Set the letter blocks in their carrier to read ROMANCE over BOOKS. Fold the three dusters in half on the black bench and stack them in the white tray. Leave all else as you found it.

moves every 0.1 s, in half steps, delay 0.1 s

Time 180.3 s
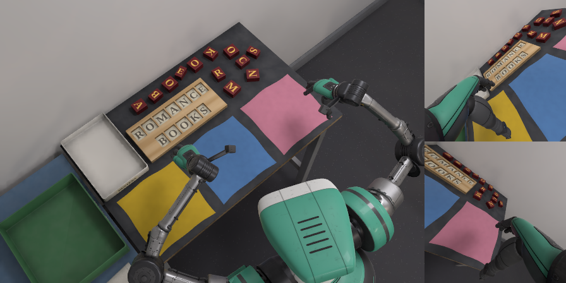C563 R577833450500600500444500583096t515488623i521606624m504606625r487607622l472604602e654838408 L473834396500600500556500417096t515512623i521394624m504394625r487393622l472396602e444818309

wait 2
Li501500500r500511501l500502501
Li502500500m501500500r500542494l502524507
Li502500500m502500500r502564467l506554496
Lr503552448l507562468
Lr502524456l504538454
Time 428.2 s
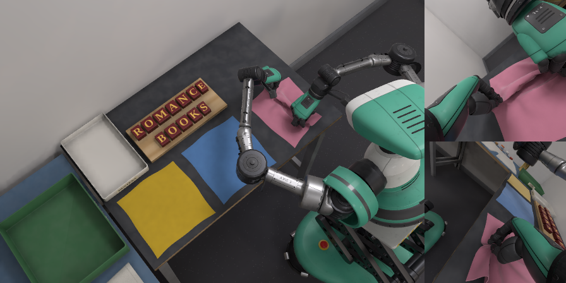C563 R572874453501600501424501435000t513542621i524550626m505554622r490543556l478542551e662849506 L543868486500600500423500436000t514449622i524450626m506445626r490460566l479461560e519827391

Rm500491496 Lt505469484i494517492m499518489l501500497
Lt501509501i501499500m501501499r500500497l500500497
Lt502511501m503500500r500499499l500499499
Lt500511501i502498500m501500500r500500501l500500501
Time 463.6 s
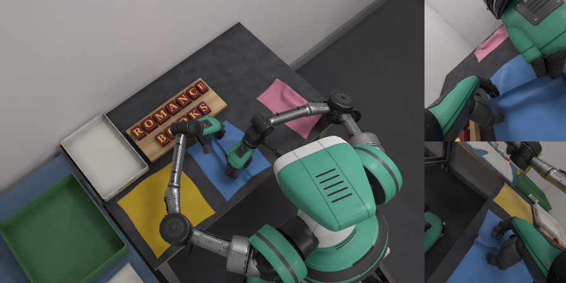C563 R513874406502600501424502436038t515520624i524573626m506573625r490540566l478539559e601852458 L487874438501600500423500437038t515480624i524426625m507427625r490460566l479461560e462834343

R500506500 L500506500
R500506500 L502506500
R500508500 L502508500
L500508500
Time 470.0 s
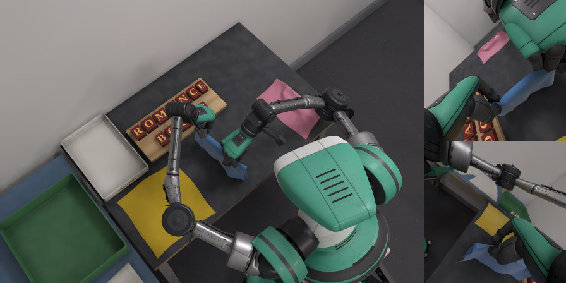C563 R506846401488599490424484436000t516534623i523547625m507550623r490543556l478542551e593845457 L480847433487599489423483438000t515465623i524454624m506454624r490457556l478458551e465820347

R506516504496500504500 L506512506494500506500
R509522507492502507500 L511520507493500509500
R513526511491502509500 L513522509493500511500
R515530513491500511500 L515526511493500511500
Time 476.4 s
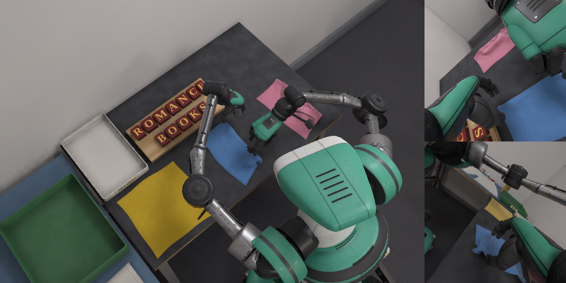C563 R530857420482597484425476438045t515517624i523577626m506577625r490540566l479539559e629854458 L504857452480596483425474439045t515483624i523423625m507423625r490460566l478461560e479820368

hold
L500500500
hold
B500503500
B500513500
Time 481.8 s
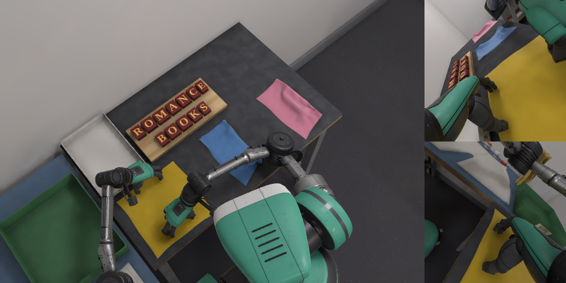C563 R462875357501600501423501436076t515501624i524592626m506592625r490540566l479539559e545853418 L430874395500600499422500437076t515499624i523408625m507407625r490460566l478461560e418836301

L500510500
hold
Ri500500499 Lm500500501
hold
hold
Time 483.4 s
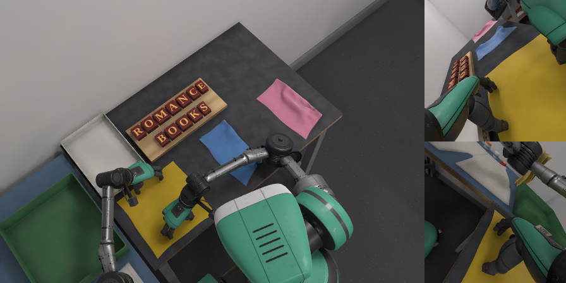C563 R460875356500600501423501436075t515499624i523592625m506587625r490540566l479539559e544853417 L430874395500600500422500437077t515500625i523408625m506408625r490460566l478461560e418837301

Rt500503501m501512501 Lt501496500
Rt501504501m501514501
Rm501515501
R498512500t500506500i500493501m500497501 Lt500495500i500505500m500505500
R498510498t500505500m500496500 Lt500494500
R498508498t500505500m500495500 Li500505500
Rt500506500i500496500m500495500 Li500505500m500501500
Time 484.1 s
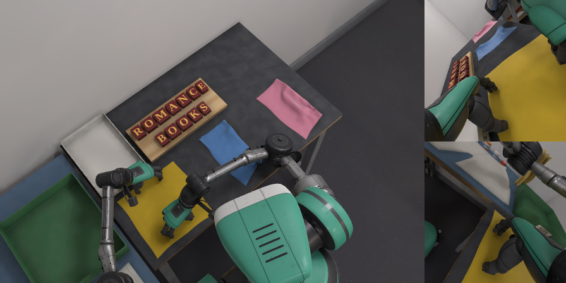C563 R460875355501600501423501436071t515501624i523587626m506586625r490540566l479539559e544853417 L430874395501600500422501437073t515498624i523412625m506408625r490460566l478461560e418837301

Rt500507500 L498508498t500494500i500505500
R500506500m500495500 Lt500493500i500505500m500501500
Rt500507501i500496500 Li500505500m500501500
R500508502t500507501i500496500 Lt500493500i500505500
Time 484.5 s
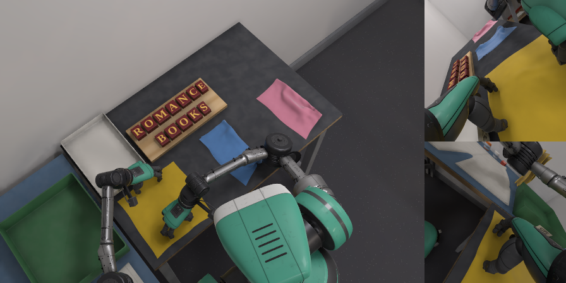C563 R460875355501600501423501436065t515504624i523585626m506584625r490540566l479539559e543853417 L430874395500600500422500437070t515496624i524415625m506407625r490460566l478461560e418837301

Rm500495500 Li500505500
Rt501505500i500496500m500495500 Lt500493500i500505500
Ri500495500
Rm500495500 Lt500493500i500505500
Rt500505500
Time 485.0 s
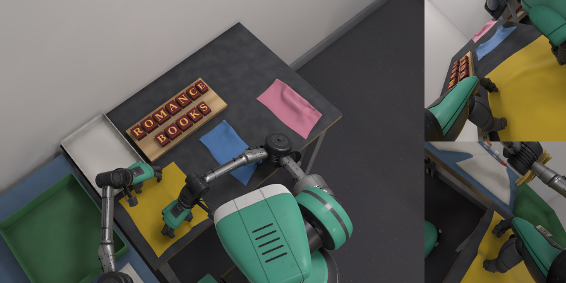C563 R460875355501600501423501436060t515506624i524582626m506580625r490540566l479539559e543853417 L430874395500600500422500437065t514492624i524417625m506407625r490460566l478461560e418837301

R500506502t500506500m500495500
R500508502i500495500 Lt501494501i500505500
Rt500506500m500495500 Li500501500
Ri500495500m500495500 Lt501497500
Rt500506500i500495500m500495500 Lt501490499i500503499m500504500r500500499l501500498
Rt500506500i500494500m500499500 Lt501483498i499508499m500508500r500500497l501500497
Ri500494500 Lt502478497i499510499m500511499
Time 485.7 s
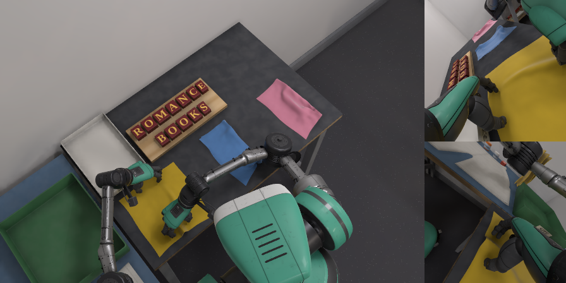C563 R460875355501600501423501436053t515509624i524578626m506577625r490540566l479539559e543853417 L430874394500600500422500437061t515490624i524419625m506408625r490460565l479461559e418837301

Rt500506500i500493500 Lt501479497i499509499m500512499r500500497l501500497
R502508502i500498499 Lt501484497i500509499m500513499r500500497
Rt500506500 Lt500490498i500510499m500512499l500500498
Rt501506500 Lt500493499i500510499m500510499r500500497l500500498
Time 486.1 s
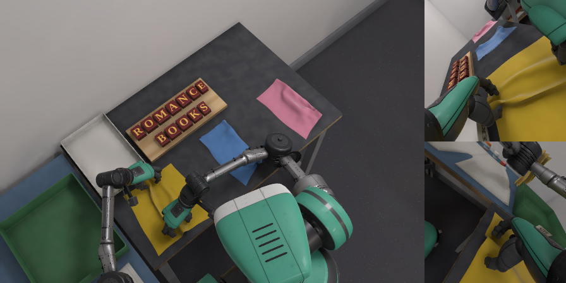C563 R460875356501600500423501436050t514512624i524577626m506577625r490540566l479539559e543853417 L430875395501600500422500437027t516466621i523428624m506420624r490460562l479461556e418837301

R500506500 L496508498t500494499i499509499m500508499l500500498
Rt501506500m500499500 Lt500494499i499509499m500506500r500499497l500499498
R498508500 Lt500495499i499510499m500505500l500499498
L496510498t500495499i499511498m500504500r500499498l500499498
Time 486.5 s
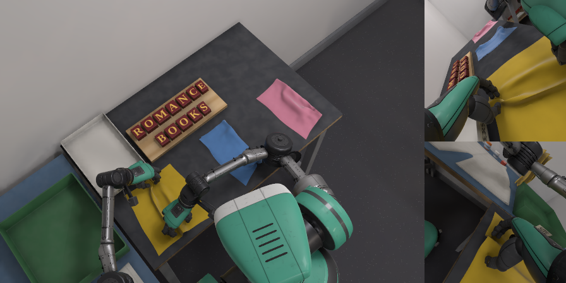C563 R460875356501600501423501436048t514513625i524575625m506578625r490540566l479539559e543853417 L431875395501600500422501437012t516459620i523434624m506430623r490460558l479460553e418837301

Rt501504500i500499500 Lt500496499i499510498m500504499
Rt501512499i499495500m500495499r500500498l500501499 Lt500496499i499510498m500504499r499499499l500499499
Rt502520497i499492499m500491498r500500497l500500497 Lt501496499l500499499
Rt502523496i499491499m500490498l501500497 Li500509498m500503500
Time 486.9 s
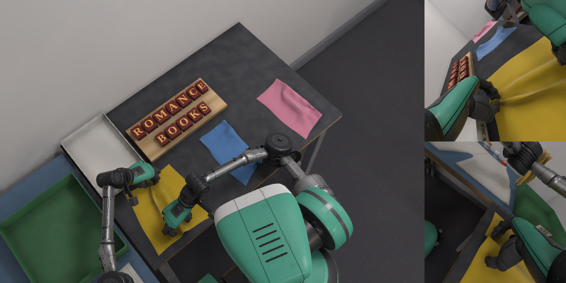C563 R460875356501600501423502436045t514514625i523573625m506576625r490540565l479539559e543853417 L431875395501600500422501437004t516456619i523439624m506435623r490459557l478459552e418837301

Rt502522495i500492498m500491498r500500497l501501497 Lt500495499m500503500r500499499
Rt501516497i500492499m500492499r500500497 Lt500495499i499509498
Rt500508498i500492499m500493499l500500498 L494508496i499509498m500503500r500499499
R502506502t500505499i499492499m500495499r500500497l500500498 Lt500494498i498511497m500503499
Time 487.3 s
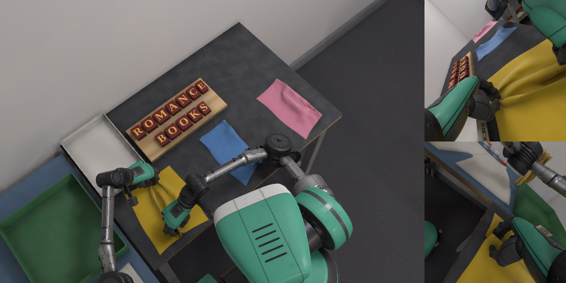C563 R460875355501600501423501436011t516538620i523565624m506564623r490540561l479540555e543853417 L430875395501600500422501437001t517454620i523440625m506437623r490458556l478458551e418837301

R502508502t500505499i499491498m500495499l500500498 Lt500493498m499504499
R500508502t500505499i499491498m500496499r500501497l500501498 L496510498r500499500
Rm500496500l500501498 Li499511497
R500508502t500504499i500492498m500497500r500501498 L496510498500500500500t501492497i499512497m500504499
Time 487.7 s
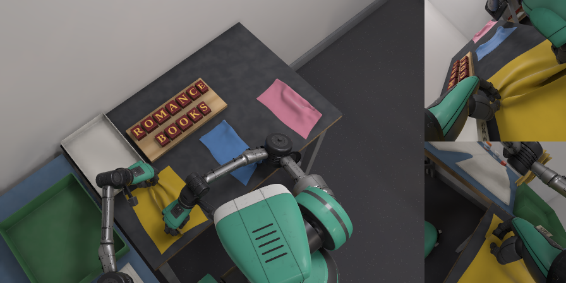C563 R460875355501600500423501436000t516544619i523560624m506558622r490540558l478540552e543853417 L430874395501600500422501437000t516454621i523440625m506438623r490457556l478458551e418837301

R500508502500500500500m500497500r500501499l500501499
Rt501505499i499492498m500496499 L496510498t501491496
R502510502i499492499r500501499 Lt500490496i498512496m500504499
Rt501506498i499491498m499496499r500501499
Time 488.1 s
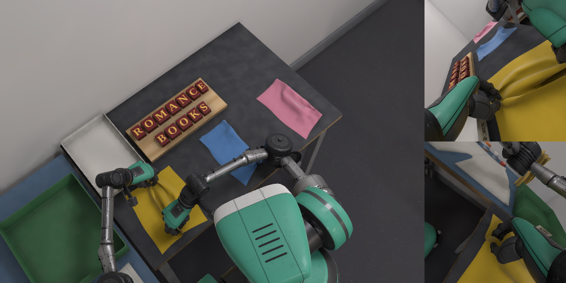C563 R460875355500600500423500436000t516544620i523559624m506556622r490542557l478542551e544853417 L430874395501600501422502437000t517455621i524442626m506439623r490457556l478458551e418837301

R502508504t501507498i499491498m499496499r500501499 L496508498
Ri499490498m499495499r500501499 Lt500489496
L496510498m500504498
Rt501508497i498489497m500495498 Li497512496
Rt501509497i498489496m500495498 Lm500505498
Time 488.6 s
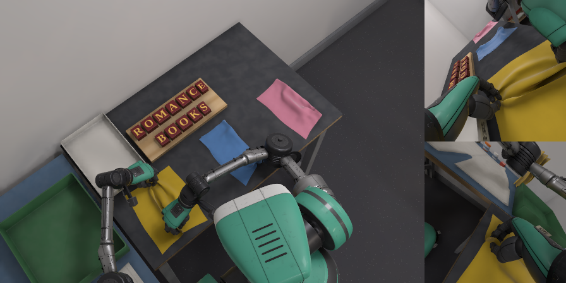C563 R460875355500600500423500436000t516544621i524558625m505554623r490543556l478542551e544853417 L430874395501600501422502437000t517455622i525442626m506439623r490457556l478458551e418837301

R504508502m500495498 L496508498498500500500t500489495
Ri498489496
Rt501510496m500494498 Lt501488495
hold
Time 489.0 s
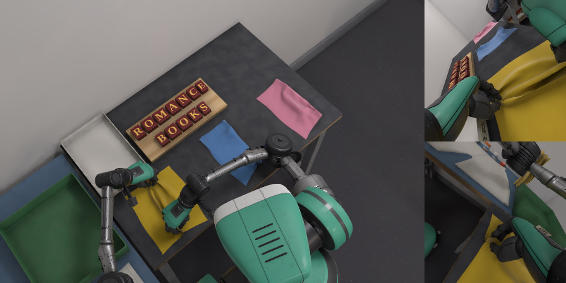C563 R460875355500600500423500436000t517544621i524557625m506554624r490543556l478542551e544853417 L430874395502600500422502437000t517455622i524442626m506440623r490457556l478458551e418837301

hold
Ri498488496
Rm500494497 Li498513495
hold
hold
R502508502t500511496 L498510498
hold
Rm499493497
hold
Ri498488496
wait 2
R502500502t500512495 L496500498
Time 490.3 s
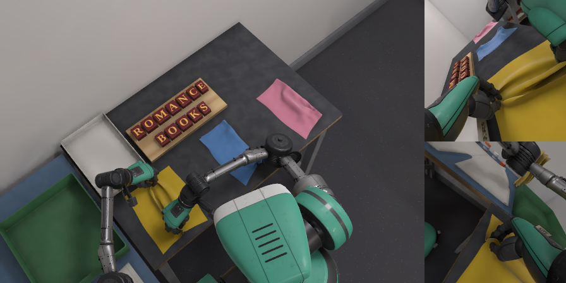C563 R460875355500600500423500436000t517544622i524556626m506553624r490543556l478542551e544853417 L430874395502600501422502437000t517455622i525443626m506439623r490457556l478458551e418837301

R504490502i497488496 L496490496
R502474500m500493497 L494476496498500502500
R500462498502500498500 L496462494m500504499
R500456498 L495456492498500502500
